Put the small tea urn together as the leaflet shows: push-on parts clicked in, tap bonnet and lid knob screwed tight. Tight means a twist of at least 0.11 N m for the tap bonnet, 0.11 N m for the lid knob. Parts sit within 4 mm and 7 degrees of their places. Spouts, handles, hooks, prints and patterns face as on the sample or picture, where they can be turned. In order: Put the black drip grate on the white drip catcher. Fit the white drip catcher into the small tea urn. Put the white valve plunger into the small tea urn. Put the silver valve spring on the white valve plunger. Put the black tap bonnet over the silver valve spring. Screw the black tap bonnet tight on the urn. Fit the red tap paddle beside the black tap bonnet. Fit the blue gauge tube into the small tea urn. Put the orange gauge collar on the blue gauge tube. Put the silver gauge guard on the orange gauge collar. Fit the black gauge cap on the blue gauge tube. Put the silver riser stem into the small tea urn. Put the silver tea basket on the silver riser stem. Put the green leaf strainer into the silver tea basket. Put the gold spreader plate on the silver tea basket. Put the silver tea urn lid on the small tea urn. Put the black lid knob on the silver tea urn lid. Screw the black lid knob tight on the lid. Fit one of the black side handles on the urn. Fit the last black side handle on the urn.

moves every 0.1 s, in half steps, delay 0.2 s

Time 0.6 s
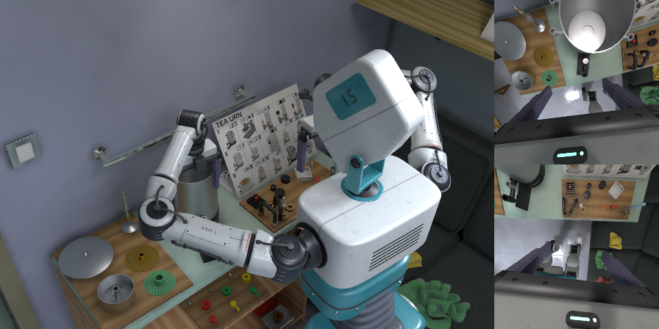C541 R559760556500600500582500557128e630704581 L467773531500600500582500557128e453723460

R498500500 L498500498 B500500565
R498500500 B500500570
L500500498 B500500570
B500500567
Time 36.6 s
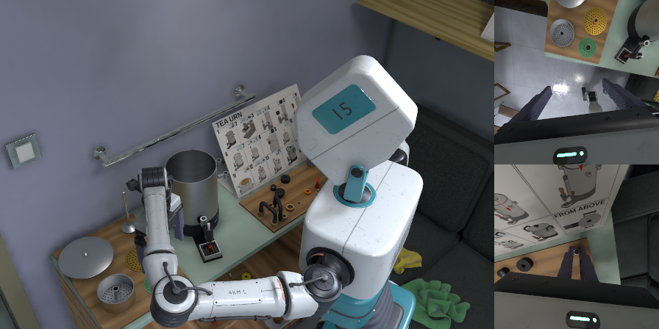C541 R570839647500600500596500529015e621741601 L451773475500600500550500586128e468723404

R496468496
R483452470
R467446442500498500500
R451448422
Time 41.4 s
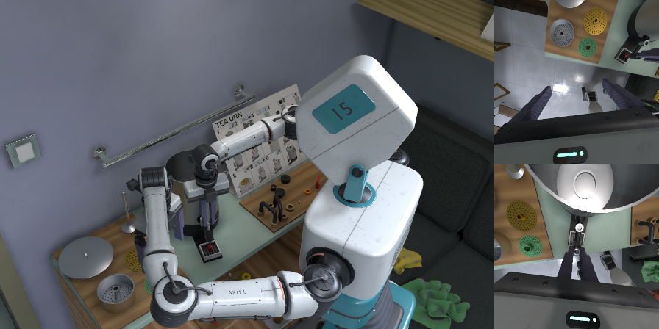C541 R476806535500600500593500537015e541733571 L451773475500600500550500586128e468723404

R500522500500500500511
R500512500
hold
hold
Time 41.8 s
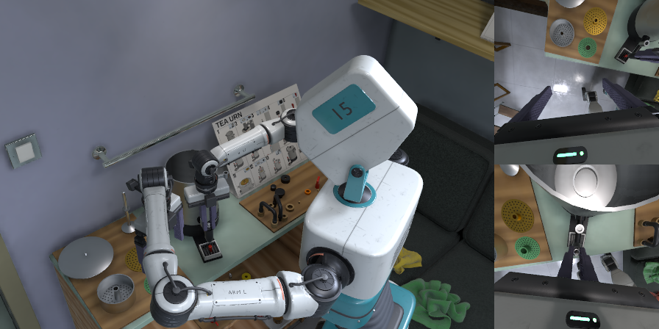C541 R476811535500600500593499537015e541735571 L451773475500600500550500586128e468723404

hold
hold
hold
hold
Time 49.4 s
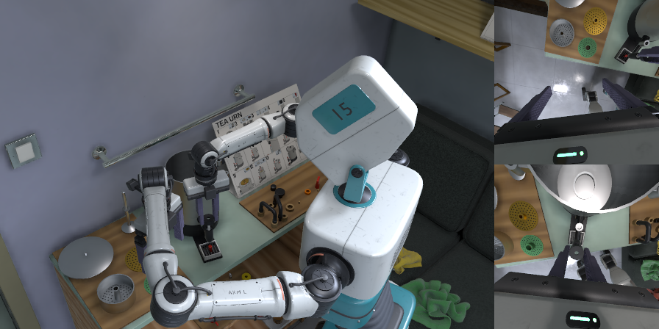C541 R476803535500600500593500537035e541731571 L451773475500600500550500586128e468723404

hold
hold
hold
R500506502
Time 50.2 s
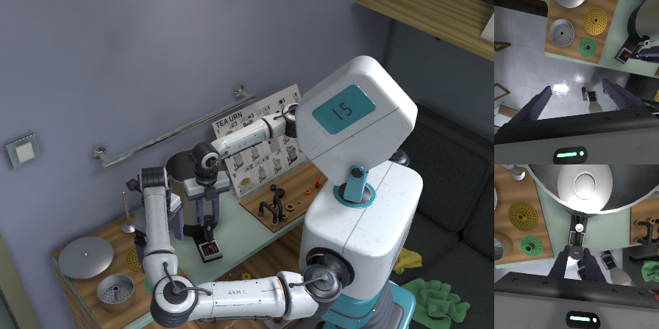C541 R476805535500600500593500537035e541731571 L451773475500600500550500586128e468723404

R500532498
R500524500
hold
hold
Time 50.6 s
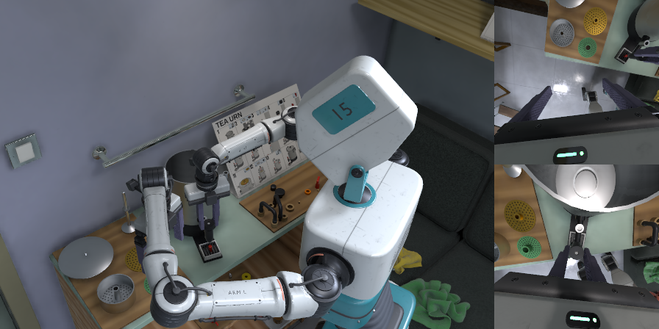C541 R476810535500600500593500537035e541734571 L451773475500600500550500586128e468723404

hold
R500504500
R500510500
R500514500
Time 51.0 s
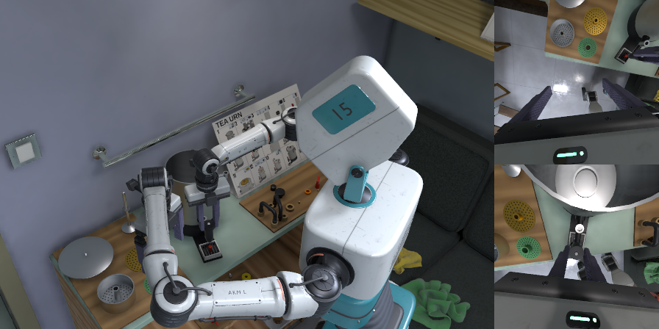C541 R476810535500600500593501537035e541734571 L451773475500600500550500586128e468723404

R500512500
hold
hold
R500504500500544500500
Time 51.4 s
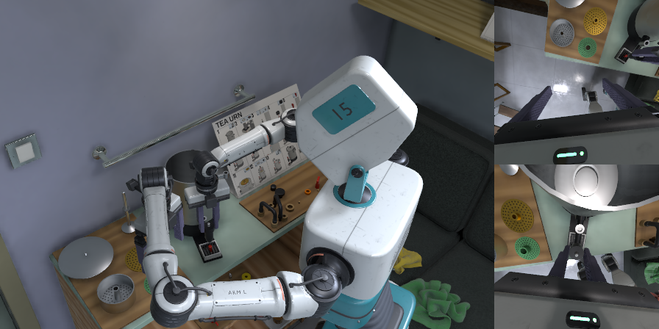C541 R476812535500600500593500537035e541736571 L451773475500600500550500586128e468723404

R500504500500588500500
R500504500500602500500
R498504500500604500500
R498504500500606500500
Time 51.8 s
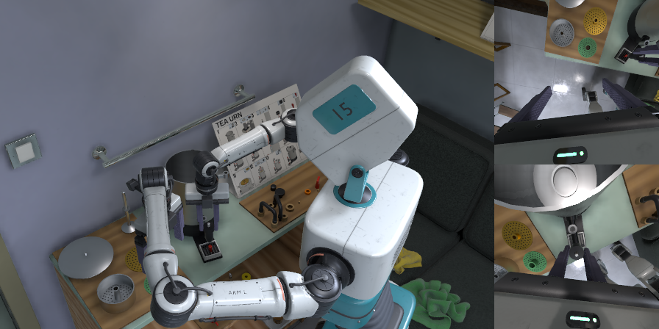C541 R476812535500600500600500497035e541736571 L451773475500600500550500586128e468723404

R498504500500606500500
R498504502500604500500
R498504502500604500500e502490500
R498504502500606500500
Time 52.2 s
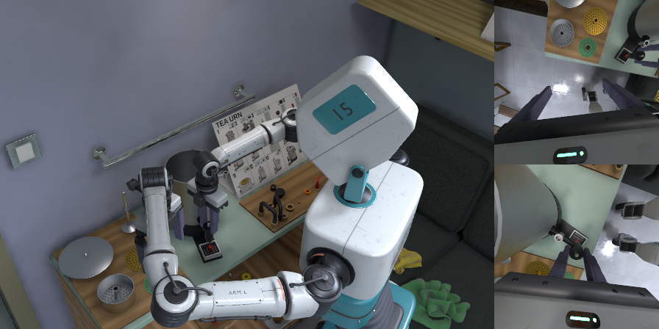C541 R476812535500600500569500427035e541735571 L451773475500600500550500586128e468723404

R498502502500606500500
R498502502500604500500
R498502502500604500500
R498502502500606500500
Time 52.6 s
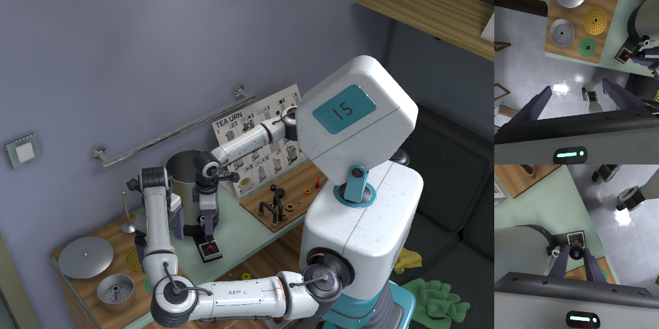C541 R476812535500600500497500400035e541734571 L451773475500600500550500586128e468723404

R498502504500606500500
R498502504500606500500
R498502504500606500500
R498502504500604500500
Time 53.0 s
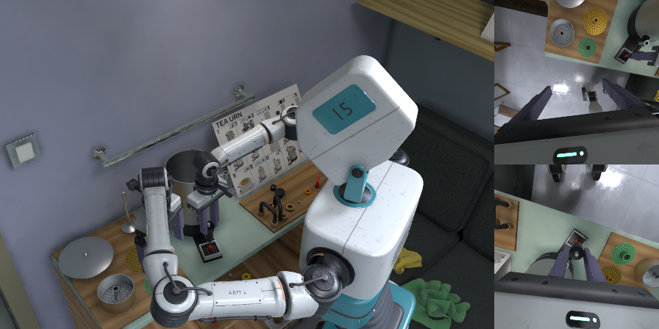C541 R476812535500600500428500431035e541733571 L451773475500600500550500586128e468723404

R498502504500604500500
R498502504500606500500
R500500504500606500500
R500500504500606500500
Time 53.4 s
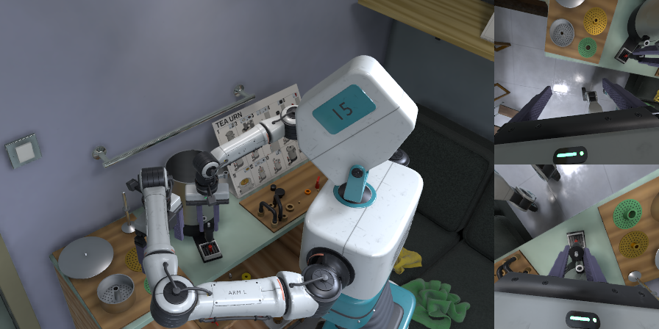C541 R476812535500600500400500502035e541733571 L451773475500600500550500586128e468723404

R500500504500598500510
R500500504500562500500
hold
hold
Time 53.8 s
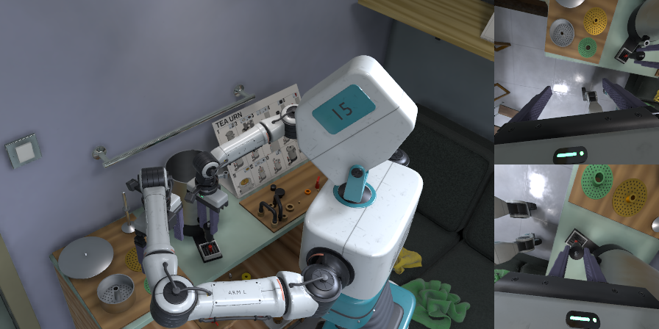C541 R476813535500600500426500567035e541732570 L451773475500600500550500586128e468723404

hold
hold
hold
hold
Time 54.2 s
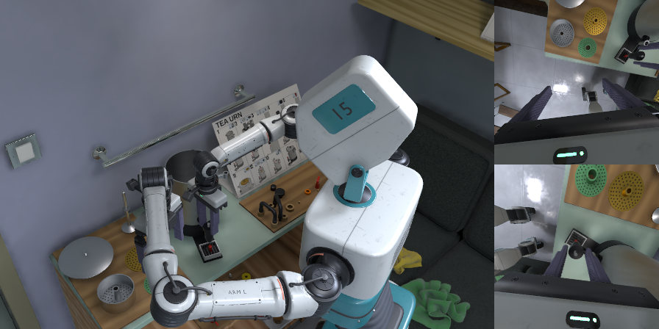C541 R476813535500600500429500570045e541732571 L451773475500600500550500586128e468723404

R500500500500454500500
R500500500502408500500
R500502500502392500500
R500500498500390500500
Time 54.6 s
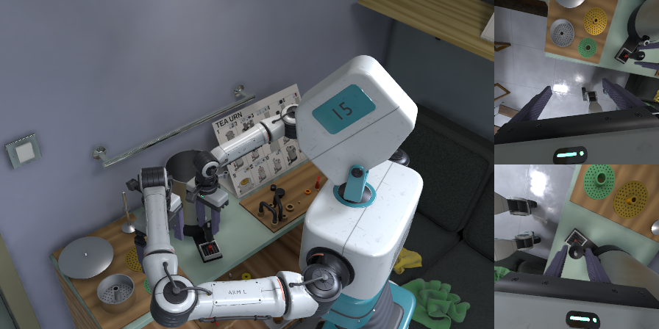C541 R476812535500600500414500552045e541732571 L451773475500600500550500586128e468723404

R500500500500390500500e500496500
R500500500500390500500
R500500500500388500500
R500500500500390500500
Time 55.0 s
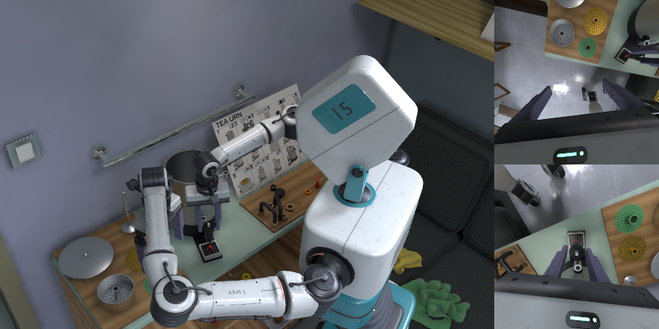C541 R476813535500600500404500472045e541732571 L451773475500600500550500586128e468722404

R498500500500390500500
R500500500500390500500
R500500500500390500500
R500500500500390500500
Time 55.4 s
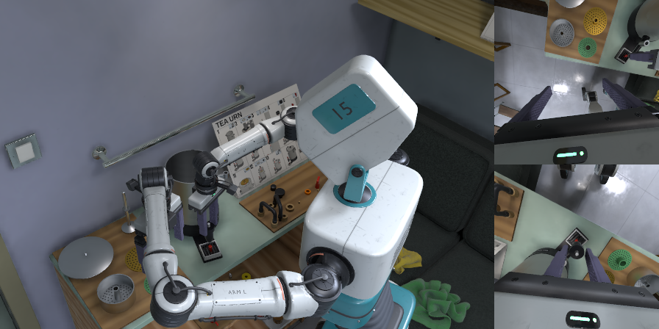C541 R475813535500600500457500410045e541733571 L451773475500600500550500586128e468722404

R500500500500390500500
R500500500500390500500
R500500500500390500500
R500500500500390500500
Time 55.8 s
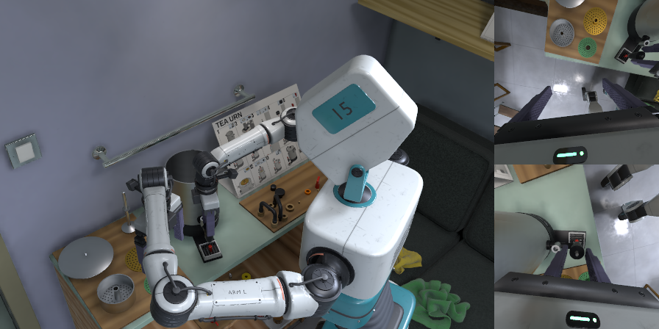C541 R476813535500600500537500407045e541734571 L451773475500600500550500586128e468722404

R500500500500390500500
R500500500500388500500
R500500500500388500500
R500500502500390500500
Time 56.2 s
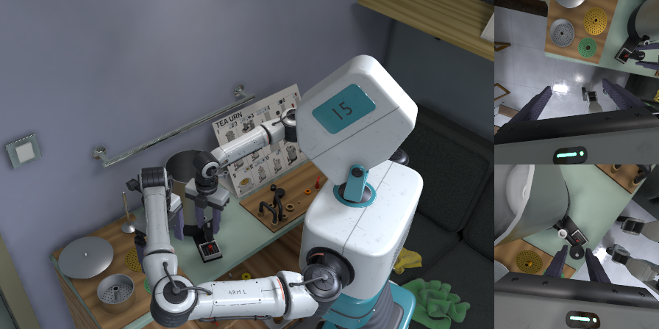C541 R476813535500600500594500466045e541735571 L451773475500600500550500586128e468722404

R500500502500390500500
R500500500500390500500
R500500500502390500500
R500500500502390500500
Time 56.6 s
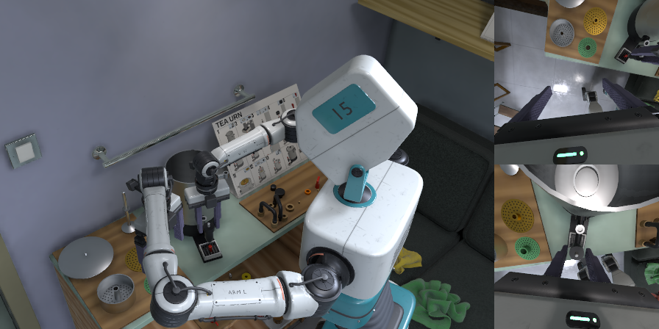C541 R476812535500600500588501547045e541736571 L451773475500600500550500586128e468722404

R500500498500390500500
R500500498500390500500
R500500500500390500500
R500500500500398500500
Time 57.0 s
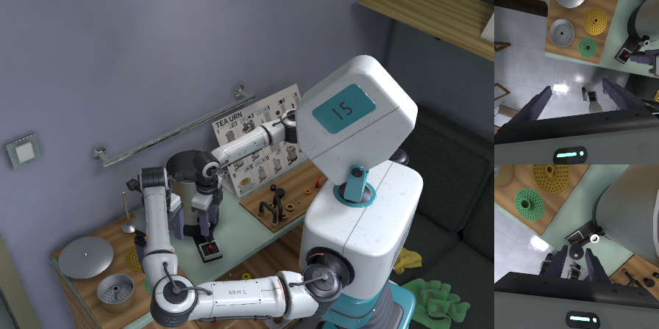C541 R476813535499600500525500597045e541737571 L451773475500600500550500586128e468722404

R500500502500436500500
hold
R500500500502496500500
R500500500502500500479
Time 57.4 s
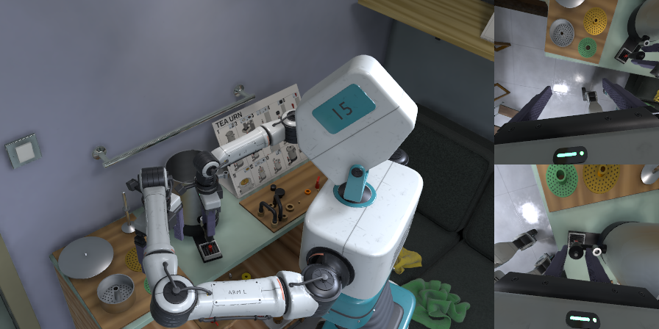C541 R476813535500600500466500594045e541737572 L451773475500600500550500586128e468722404

hold
R500500500
hold
hold
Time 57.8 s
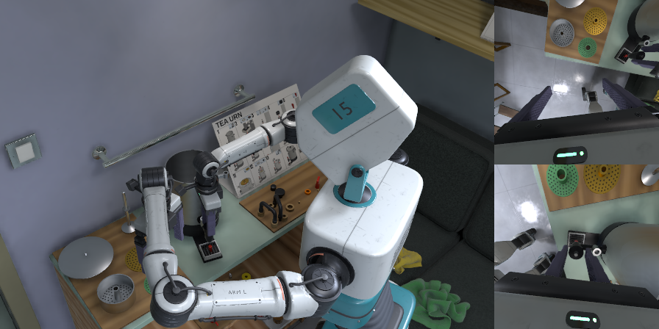C541 R476813535500600500466500594035e541737571 L451773475500600500550500586128e468722404

hold
R500500502500500500500
hold
hold
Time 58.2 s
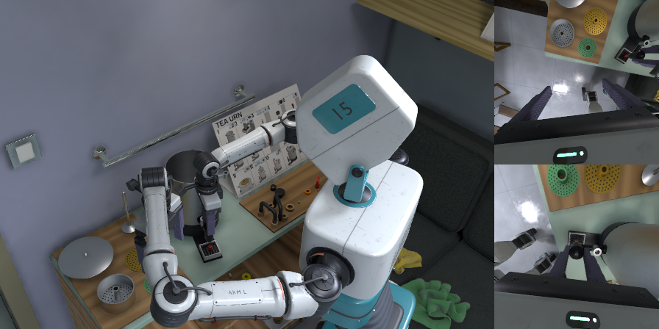C541 R476813535500600500466500594035e541737571 L451773475500600500550500586128e468722404

R500500502500546500500
R500500502500594500500e498490500
R500500502500610500500
R500500502500612500500
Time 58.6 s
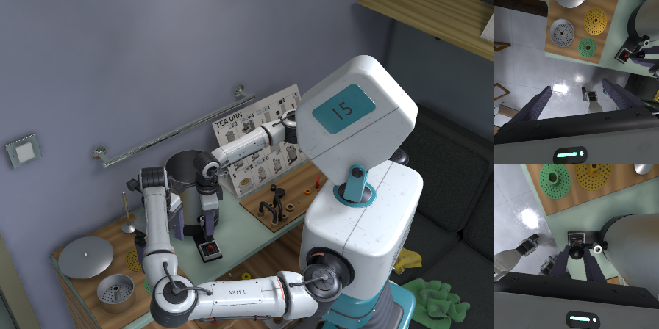C541 R476813535500600500488500599035e541737571 L451773475500600500550500586128e468722404

R500500502500612500500
R500500502500612500500
R500500502500612500500
R500500502500612500500
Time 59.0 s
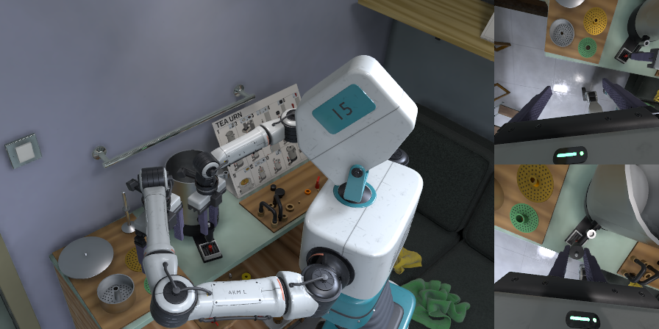C541 R476813535500600500566500575035e541736571 L451773475500600500550500586128e468722404

R500500502500612502500
R500500502500612502500
R500500502500612500500
R498500502500612502500
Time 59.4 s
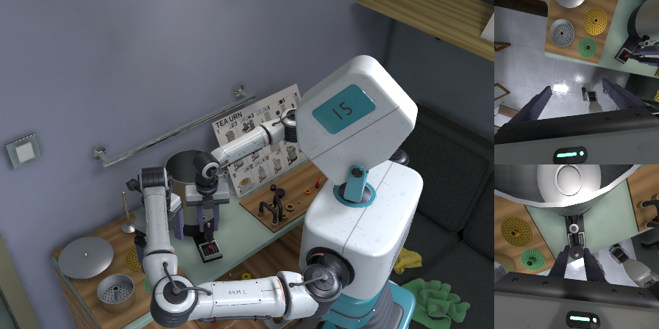C541 R476813535500600500600500502035e541736571 L451773475500600500550500586128e468722404

R498500502500610502500
R500500502500610500500
R500500502500612500500e502488500
R500500502502612502500
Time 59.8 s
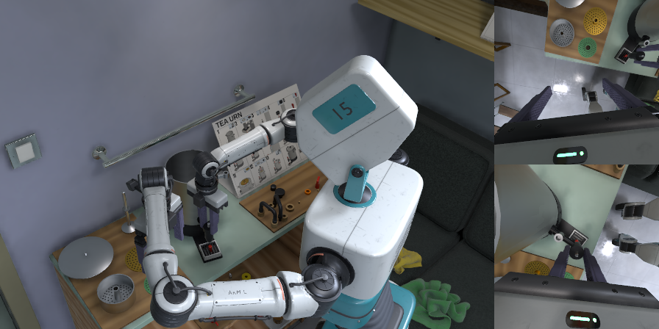C541 R476813535500600500569500427035e541736571 L451773475500600500550500586128e468722404

R498500502502612500500
R498500502500612500500
R500500502502610500500
R500500502502610500500
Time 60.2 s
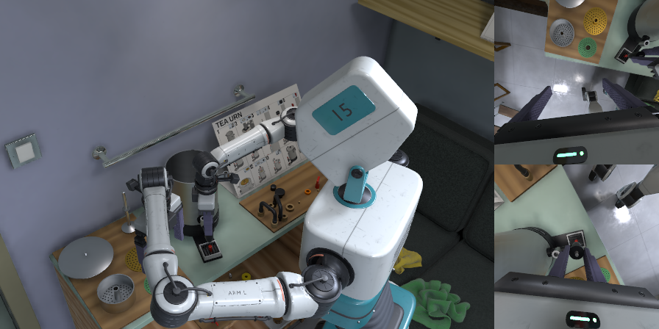C541 R476813535500600499491500400035e541734571 L451773475500600500550500586128e468723404

R500500502502610500500
R500500502502610500500
R498500502500610500500
R500500502500610500500
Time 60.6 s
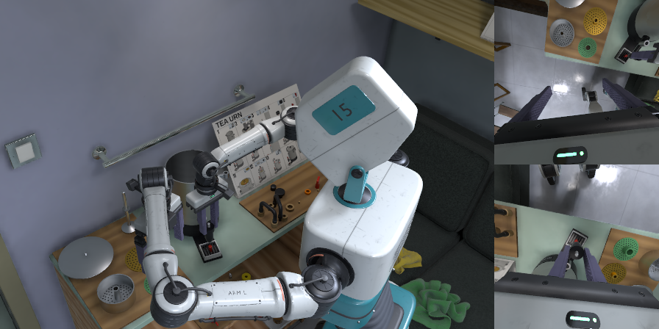C541 R476813535500600500420500440035e541733571 L451773475500600500550500586128e468723404

R500500502502610500500
R500500502500610500500
R500500502500610500500
R500500502500604500510
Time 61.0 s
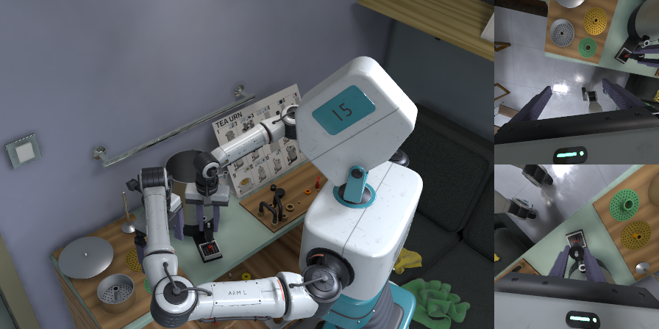C541 R476813535499600500402500518035e541732571 L451773475500600500550500586128e468723404

R500500502500564500500
R500500502500522498500
hold
R500500498500500500500
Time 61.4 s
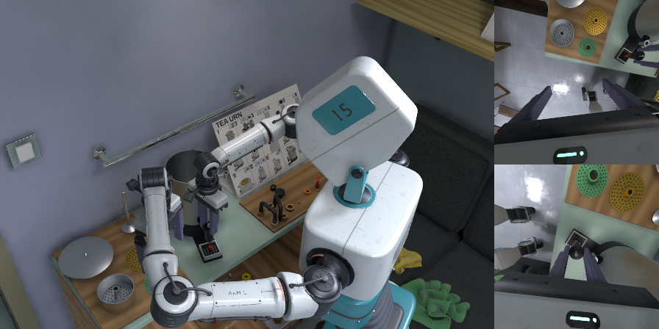C541 R476813535499600500429500570038e541732571 L451773475500600500550500586128e468723404

hold
hold
hold
R500500500500452500500
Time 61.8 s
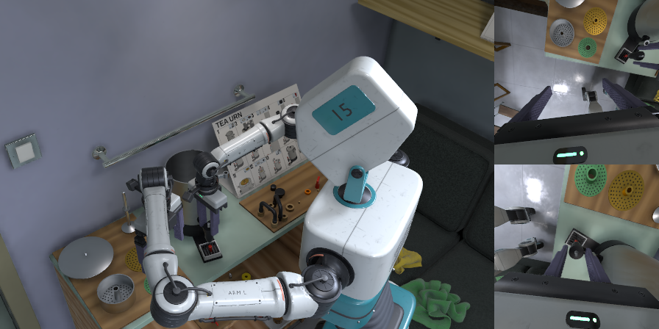C541 R476813535500600500430500571045e541732570 L451773475500600500550500586128e468723404

R500500500500406500500
R500502500500392500500
R500502500500390500500
R500500500500390500500
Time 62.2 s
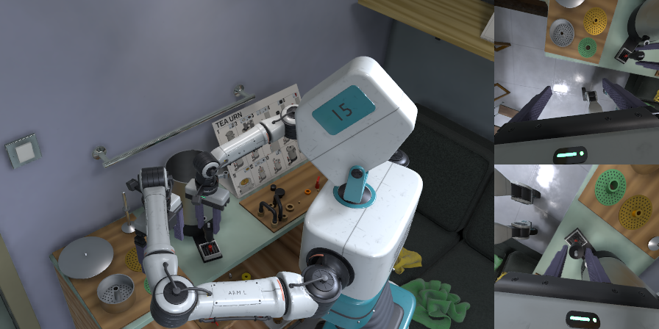C541 R476813535500600500406500533045e541732571 L451773475500600500550500586128e468723404

R500500500500390500500
R500500500500390500500
R500500500502390500500
R500500500500390500500
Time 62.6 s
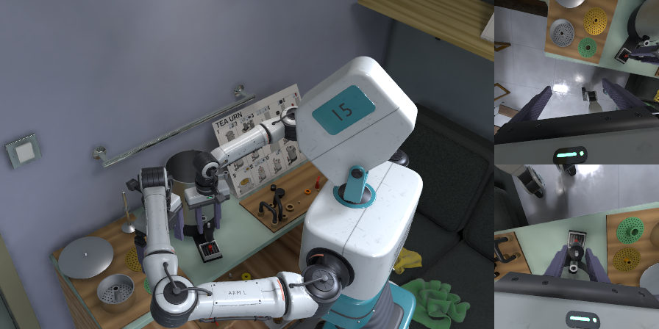C541 R476813535500600500412500453045e541734571 L451773475500600500550500586128e468723404

R500500500500388500500e500496500
R500500500500390500500
R500500498500390500500
R500502500500390500500
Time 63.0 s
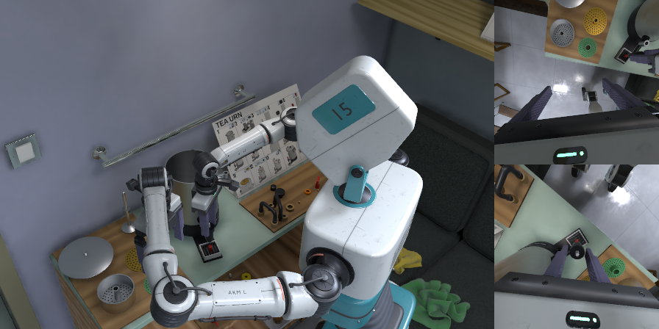C541 R476813535500600500476500403045e541734571 L451773475500600500550500586128e468723404

R500500502500390500500
R500498500500390500500
R500500500500390500500
R500500500500390500500
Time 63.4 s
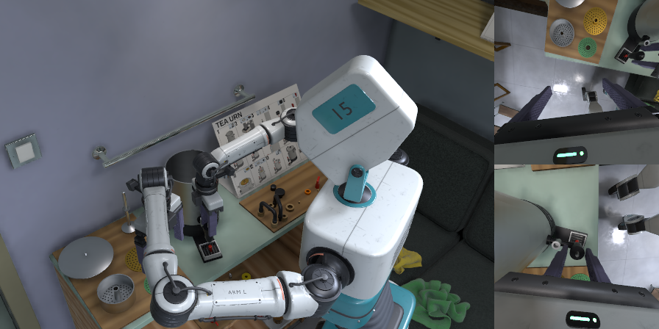C541 R476813535500600500556500417045e541735571 L451773475500600500550500586128e468723404

R500500500500390500500
R500500500500390500500
R500500500500390500500
R500500500500388500500
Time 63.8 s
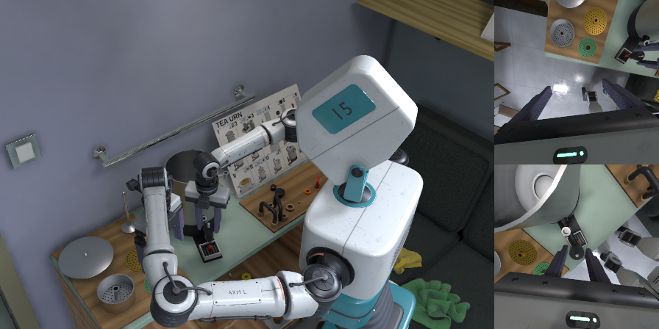C541 R476813535500600500599500486045e541736571 L451773475500600500550500586128e468723404

R500500500500388500500
R500500500500390500500
R500500500502390500500
R500500500502390500500
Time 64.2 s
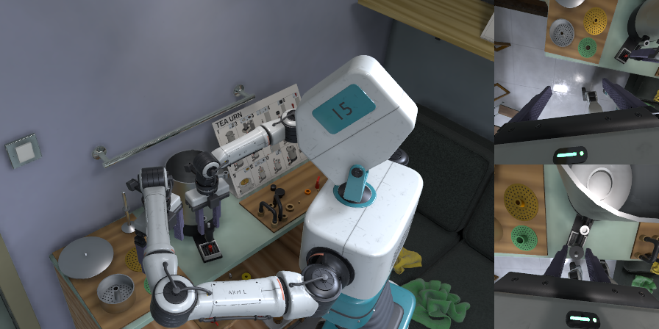C541 R476813535499600500577501564045e541736571 L451773475500600500550500586128e468722404

R500500500500390498500
R500500500500390498500
R500500500500398500500
R500500500500436502500
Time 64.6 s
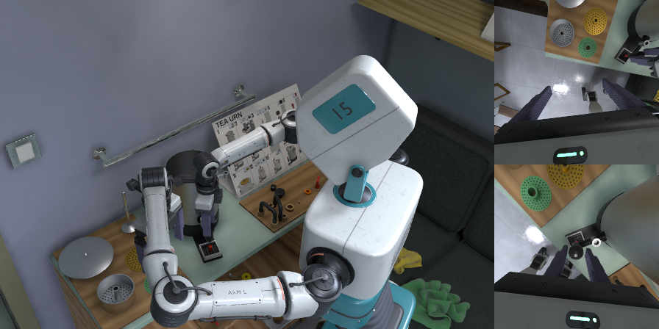C541 R476813535500600500504500600045e541737571 L451773475500600500550500586128e468722404

hold
R498500500500496500500
R498500500500500500479
hold
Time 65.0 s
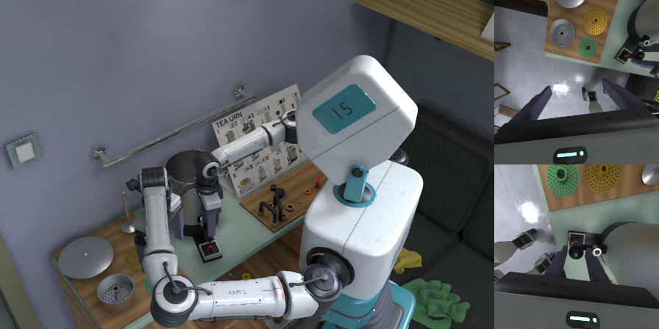C541 R476813535499600500466500594045e541737572 L451773475500600500550500586128e468722404

hold
hold
hold
R500500502502500500500
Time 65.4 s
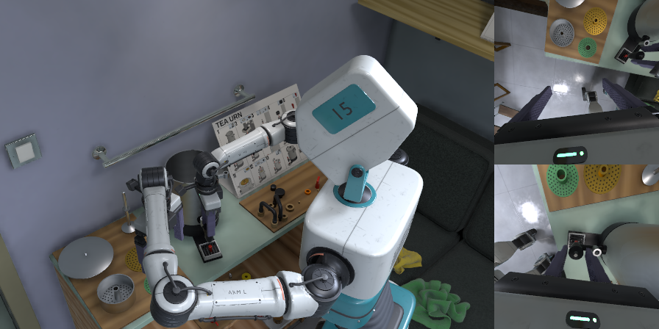C541 R476813535499600500466500594041e541737571 L451773475500600500550500586128e468722404

hold
hold
hold
R500500502502546500500
